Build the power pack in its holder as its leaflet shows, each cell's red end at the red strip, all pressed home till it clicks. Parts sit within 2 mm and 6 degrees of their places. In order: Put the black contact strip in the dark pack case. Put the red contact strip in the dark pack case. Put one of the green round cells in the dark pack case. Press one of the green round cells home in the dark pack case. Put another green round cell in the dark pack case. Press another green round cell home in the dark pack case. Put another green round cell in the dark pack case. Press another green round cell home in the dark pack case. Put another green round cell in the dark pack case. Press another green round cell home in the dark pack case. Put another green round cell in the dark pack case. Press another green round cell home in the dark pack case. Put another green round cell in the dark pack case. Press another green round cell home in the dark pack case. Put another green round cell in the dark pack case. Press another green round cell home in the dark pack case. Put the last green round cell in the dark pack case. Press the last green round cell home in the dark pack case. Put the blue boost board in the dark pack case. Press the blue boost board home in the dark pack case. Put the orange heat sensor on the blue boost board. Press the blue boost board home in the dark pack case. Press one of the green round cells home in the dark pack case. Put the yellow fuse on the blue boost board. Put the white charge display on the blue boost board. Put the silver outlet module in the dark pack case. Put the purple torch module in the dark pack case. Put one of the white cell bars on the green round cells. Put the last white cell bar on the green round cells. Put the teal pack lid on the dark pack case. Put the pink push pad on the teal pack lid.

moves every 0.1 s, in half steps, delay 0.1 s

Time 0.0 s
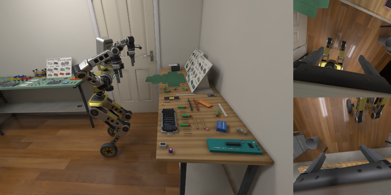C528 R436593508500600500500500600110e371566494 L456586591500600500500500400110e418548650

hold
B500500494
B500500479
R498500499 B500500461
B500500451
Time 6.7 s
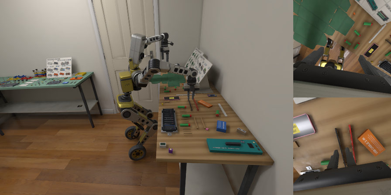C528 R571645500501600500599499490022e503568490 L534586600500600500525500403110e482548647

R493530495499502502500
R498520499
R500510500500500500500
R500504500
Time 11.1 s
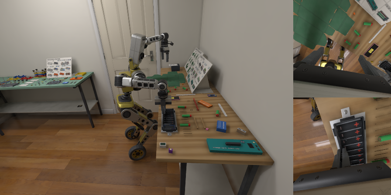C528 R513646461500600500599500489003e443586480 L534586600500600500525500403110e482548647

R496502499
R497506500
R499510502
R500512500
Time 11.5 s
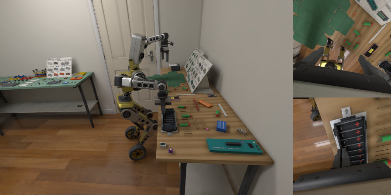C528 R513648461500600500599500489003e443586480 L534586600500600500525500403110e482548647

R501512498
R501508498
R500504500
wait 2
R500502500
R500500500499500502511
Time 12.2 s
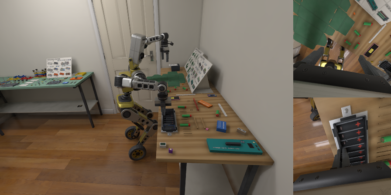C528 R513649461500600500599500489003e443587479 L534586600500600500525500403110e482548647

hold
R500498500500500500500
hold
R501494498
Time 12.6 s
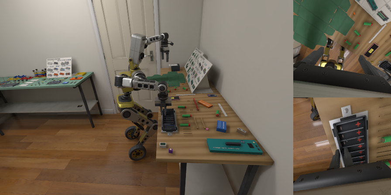C528 R513649461500600500599500489014e443586479 L534586600500600500525500403110e482548647

R504476501
R511454505500500500508
R541446522
R574452540
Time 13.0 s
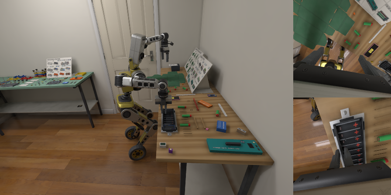C528 R514644461500600500599500489016e444585480 L534586600500600500525500403110e482548647

R600474553
R609492557
R613502558
R612502557
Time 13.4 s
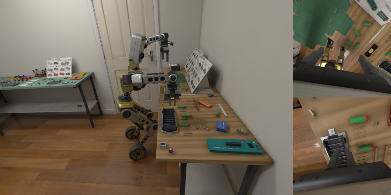C528 R533637472500600500599500489022e461583474 L534586600500600500525500403110e482548647

R595502550
R577502540e584546488
R568500536e581552493
R563502532e573544500
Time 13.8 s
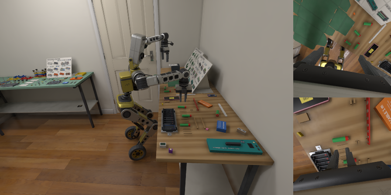C528 R553637483499600500599501489022e483591471 L534586600500600500525500403110e482548647

R553502525e556508510
R547500523e541464522
R548498526e536438533
R552500527e541436539
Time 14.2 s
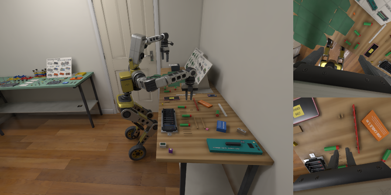C528 R565637489499600500599501489022e496592473 L534586600500600500525500403110e482548647

R561506531e554448545
R570516537
R551526528
R525526513
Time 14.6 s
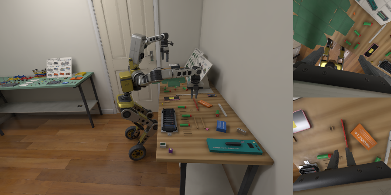C528 R578639495499600500599501489022e507581483 L534586600500600500525500403110e482548647

R508518503
R502510501
hold
hold
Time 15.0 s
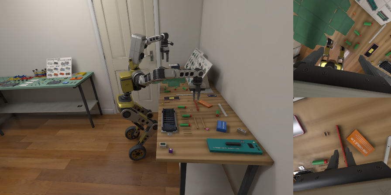C528 R581643497500600500599500489022e511582484 L534586600500600500525500403110e482548647

hold
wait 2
R500520500
R500538500
R498540499
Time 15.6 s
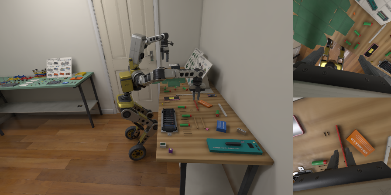C528 R581645497500600500599500489022e511582484 L534586600500600500525500403110e482548647

R500528500
R500518500
R500510500
R500504500
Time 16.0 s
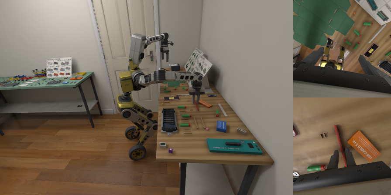C528 R581651497500600500599500489022e511584483 L534586600500600500525500403110e482548647

hold
R500500500500500500478
hold
hold
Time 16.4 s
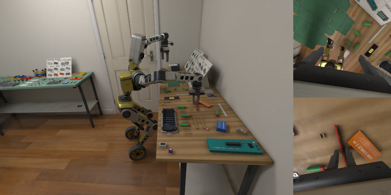C528 R581652497500600500599500489013e511584483 L534586600500600500525500403110e482548647

hold
hold
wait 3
R500474500
R495446497
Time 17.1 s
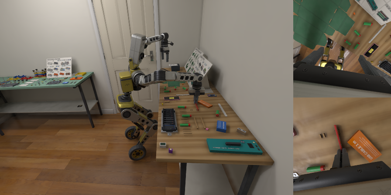C528 R581652497500600500599500489003e511584483 L534586600500600500525500403110e482548647

R472424480
R449422462
R441448456e441530459
R442482457
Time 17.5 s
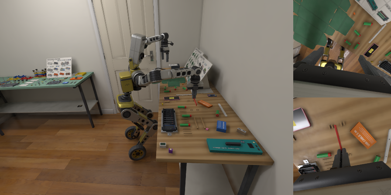C528 R574636492501600500599499489003e504582480 L534586600500600500525500403110e482548647

R444500458
R446500459e451534473
R443500460e442500486
R439500455e433476494
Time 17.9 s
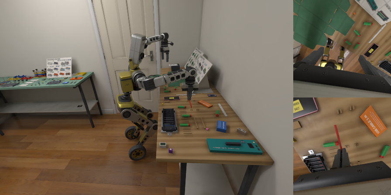C528 R562635483501600500599499489003e493592472 L534586600500600500525500403110e482548647

R436500452
R423500443
R406500432
R403504429
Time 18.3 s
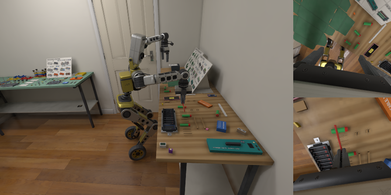C528 R547635471500600500599499489003e477587472 L534586600500600500525500403110e482548647

R411512435
R439522455
R472528478
R492524494
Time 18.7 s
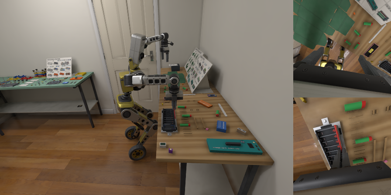C528 R531639459500600500599500489003e461584474 L534586600500600500525500403110e482548647

R500514500
R500506500
hold
hold
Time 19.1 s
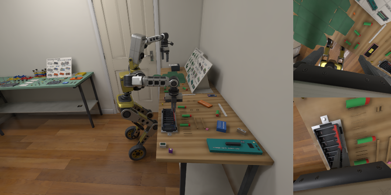C528 R530642459500600500599500489003e460585474 L534586600500600500525500403110e482548647

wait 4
R500518500
R500532500
R500526500
R500512500
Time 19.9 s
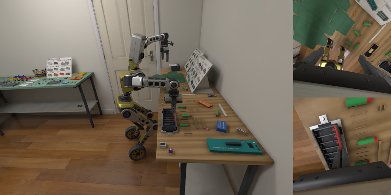C528 R530645459500600500599500489003e460585474 L534586600500600500525500403110e482548647

R502504501
R503504500
R503506500
R503510500
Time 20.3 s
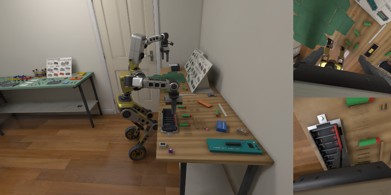C528 R530647459500600500599500489003e460586474 L534586600500600500525500403110e482548647

R500514500
R500514500
R500508500
hold
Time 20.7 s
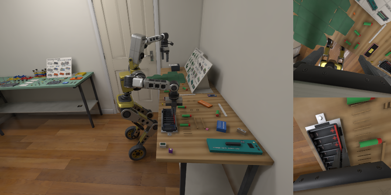C528 R530649459500600500599500489003e460586473 L534586600500600500525500403110e482548647

hold
R500502500
R500500500500500500511
hold
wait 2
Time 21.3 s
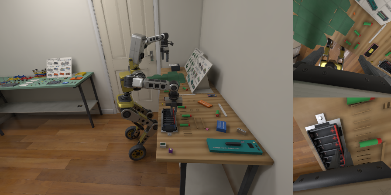C528 R530649459500600500599500489014e460586474 L534586600500600500525500403110e482548647

R500496500 L499498502
R502476501 L500488514500498500500
R503452510500498500540 L497476535500496500500
R512440542500490500540 L493472569500488500500
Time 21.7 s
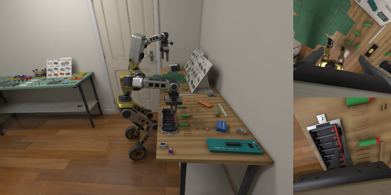C528 R531646459500600500599500489014e460586474 L534584602500600500526500403110e482548648

R524446578500480500540 L491474596500482500500e469490561
R533466606500468500533 L491474611500478500500
R536490616502460501500 L490476608500478500500e478504573
R538500620502454501500 L493482586502484501500
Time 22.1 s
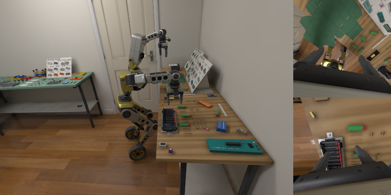C528 R536636477500600499600500507080e463584474 L532578622501600500539499408110e476546660

R537502621502450501500 L495488560502490501500
R533502613500452500500 L497492529
R530502607500456500500
R525502593503464500500
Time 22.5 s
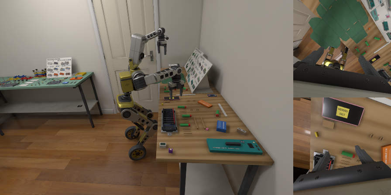C528 R543636502500600499591501542080e477589471 L530576633500600500545500411110e474548669

R515502576503472500500
R509498567503478500500e544484514 L500500500
R509498567501478498500e524428529
R507498588501476498500e529406545
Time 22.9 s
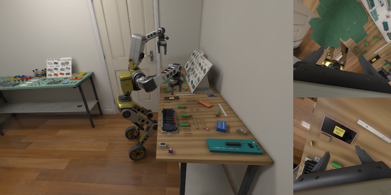C528 R546636519500600500580501559080e492594471 L531576633500600500545500410110e474548669

R499498612501472498500
R490500625503466500500
R482498629503458500500
R472498627503452500500
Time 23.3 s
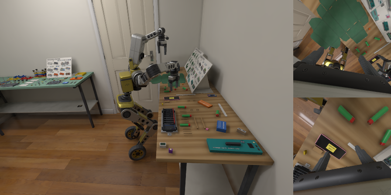C528 R545636543500600499565501576080e501574484 L531576633500600500545500410110e474548669

R464500624503448500500e551452580
R461500622503450500500e563480574
R459500621503454500500e579504572
R461510607502462501500e580518571
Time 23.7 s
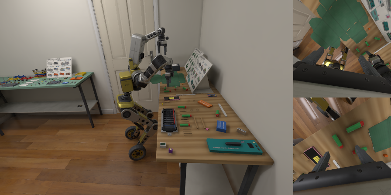C528 R537636569500600499533501595080e513564501 L531576633500600500545500410110e474548669

R468520590502472501500e573526566
R481528558503484500500e555532544
R493530524e531524519
R498522506e513512506
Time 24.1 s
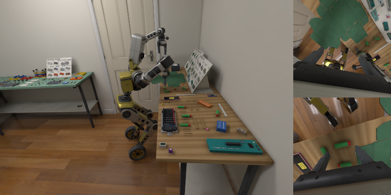C528 R531641585500600500515501599080e528569514 L531576633500600500545500410110e474548669

R500510503
R502504501
hold
hold
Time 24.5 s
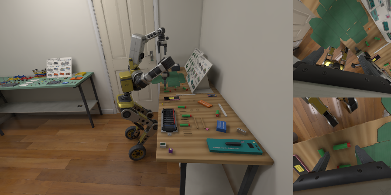C528 R531643585500600500516500599080e530571515 L531576633500600500545500410110e474548669

R500500500
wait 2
R500518500
R499536502
R497538500
R498528499
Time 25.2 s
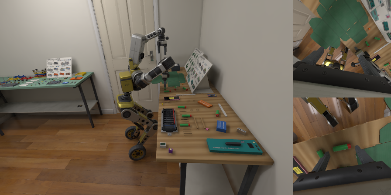C528 R531647585500600500516500599080e531572516 L531576633500600500545500410110e474548669

R500518500
R500510500
hold
hold
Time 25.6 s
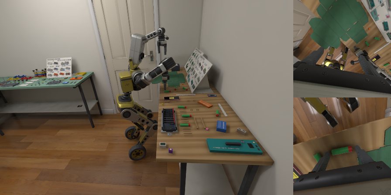C528 R531652585500600500516500599080e532573517 L531576633500600500545500410110e474548669

R500500500500502500460
R500500500500502500460
R500500500500500500460
R500500500500500500490
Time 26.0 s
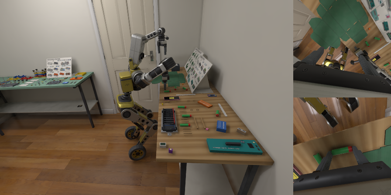C528 R531652585500600500516500599064e532573517 L531576633500600500545500410110e474548669

R500500500500500500490
R500500500500500500490
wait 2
R500474500
R501444498
R505412493e474482474
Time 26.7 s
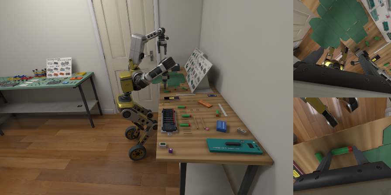C528 R531648585500600500516500599064e531572517 L531576633500600500545500410110e474548669

R509394480500502500500e466484464
R518402447500514500500e460494442
R528426415500530500500e455512422
R540462391499544502500e454532412
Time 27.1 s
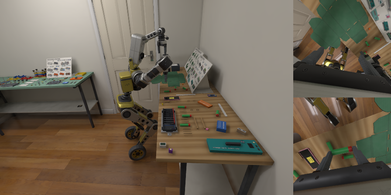C528 R533628577500600501523499597064e524569508 L531576633500600500545500410110e474548669

R542488381497554500500e454548412
R539500376497558500500
R533502374497558500500
R524502372497554500500
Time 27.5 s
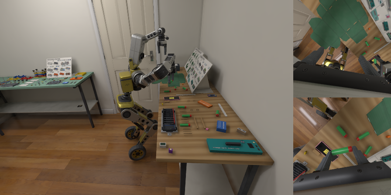C528 R542624552500600501559499581064e514579489 L531576633500600500545500410110e474548669

R513502377498546499500
R503502409498530499500
R498504447497518500500
R496502468497512500500
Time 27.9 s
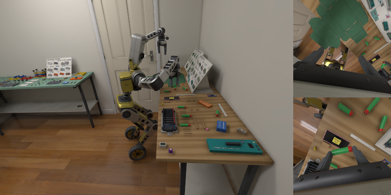C528 R544624530500600501579499561064e504593476 L531576633500600500545500410110e474548669

R496500471497510500500
R495500469499510502500
R495502469500510500500
R495500469498510499500
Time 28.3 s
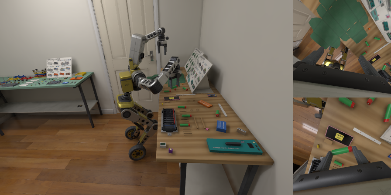C528 R543624524499600500584500555064e502598473 L531576633500600500545500410110e474548669

R495500469498510499500e484516491
R495500472500510500500e477504491
R494500474500510500500e472500490
R492500477500512500500e475494494
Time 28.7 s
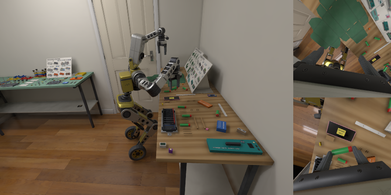C528 R542625517500600500587500549064e498602471 L531576633500600500545500410110e474547669

R490498476499512502500e473494493
R490498476499512502500e476500493
R490500476500512500500e475500494
R490500476498512499500e469490495
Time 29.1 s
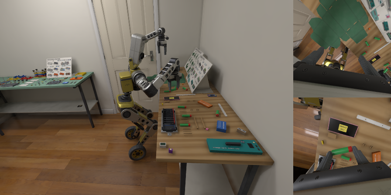C528 R540624512500600500591500540064e493602470 L531576633500600500545500410110e474548669

R490500476498510499500
R490500476500510500500
R490500476500512500500
R479498456500522500500e431456505
